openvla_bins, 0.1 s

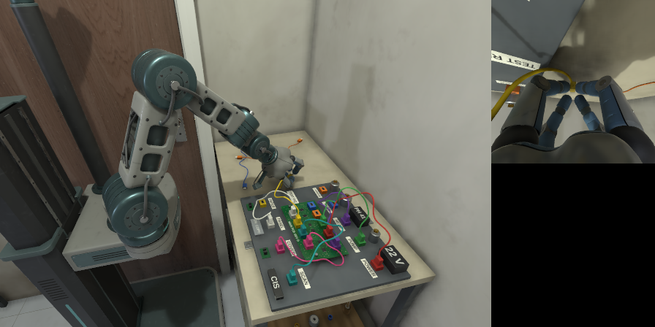R 155 32 880, 52 34 78, -12 -88 46, 18, tips 0 -20 156, 18 0 155, 0 17 155, -17 0 155. Base. Camera 562, -5 -83 -56

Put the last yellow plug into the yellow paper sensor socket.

128 128 128 128 128 128 26 128 128 128 128 128 128 128 128 128 128 128 128 128 128 128
